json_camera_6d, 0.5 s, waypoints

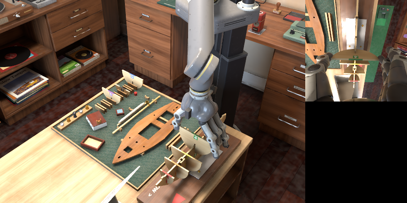R 149 114 1104, 4 78 63, 76 38 -52, 136, tips 0 -82 176, 30 94 177, 0 77 178, -30 95 176. Base. Camera 1806, -2 -76 -64
{"arm": {"position": [0.149, 0.114, 1.104], "rotation": [0.647, -0.499, 0.577, 0.762, 0.384, -0.521], "gripper": 0.136, "thumb": [0.000, -0.082, 0.176], "index": [0.030, 0.094, 0.177], "middle": [0.000, 0.077, 0.178], "ring": [-0.030, 0.095, 0.176]}, "base": [0.000, 0.000, 0.000]}

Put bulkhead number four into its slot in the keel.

{"arm": {"position": [0.149, 0.118, 1.109], "rotation": [0.641, -0.532, 0.553, 0.764, 0.373, -0.526], "gripper": 0.120, "thumb": [0.000, -0.073, 0.178], "index": [0.030, 0.095, 0.176], "middle": [0.000, 0.063, 0.181], "ring": [-0.030, 0.095, 0.176]}, "base": [0.000, 0.000, 0.000]}
